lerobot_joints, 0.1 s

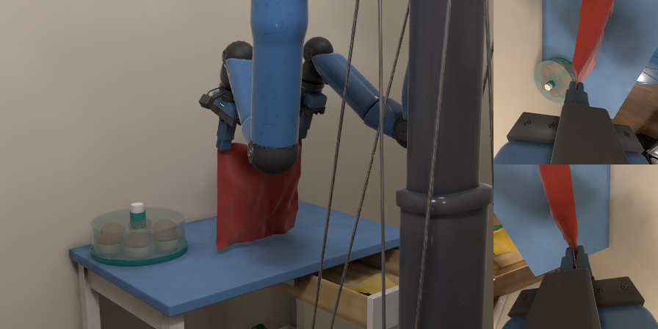R joints -12 4 124 -5 -108 -83, 488 -144 1098, 35 0 -94, 94 5 35, 10. L joints -21 4 124 -8 -108 -70, 474 97 1098, 36 0 -93, -93 -6 -36, 2. Torso joints 836. Base. Camera -984 1012 1401, 81 -55 -20, -56 -83 -3
{"right_j1.pos": -12.3, "right_j2.pos": 4.3, "right_j3.pos": 123.7, "right_j4.pos": -4.6, "right_j5.pos": -107.7, "right_j6.pos": -82.7, "right_grip.pos": 10, "left_j1.pos": -20.8, "left_j2.pos": 4.2, "left_j3.pos": 123.8, "left_j4.pos": -7.7, "left_j5.pos": -108.2, "left_j6.pos": -69.6, "left_grip.pos": 3, "t1.pos": 835.9, "forward.pos": 0.0, "left.pos": 0.0, "turn_left.pos": 0.0}

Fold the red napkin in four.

{"right_j1.pos": -11.0, "right_j2.pos": 9.2, "right_j3.pos": 117.6, "right_j4.pos": -3.7, "right_j5.pos": -108.1, "right_j6.pos": -83.5, "right_grip.pos": 9, "left_j1.pos": -18.8, "left_j2.pos": 8.9, "left_j3.pos": 118.0, "left_j4.pos": -6.6, "left_j5.pos": -108.6, "left_j6.pos": -71.0, "left_grip.pos": 5, "t1.pos": 836.0, "forward.pos": -0.1, "left.pos": 0.0, "turn_left.pos": 0.0}
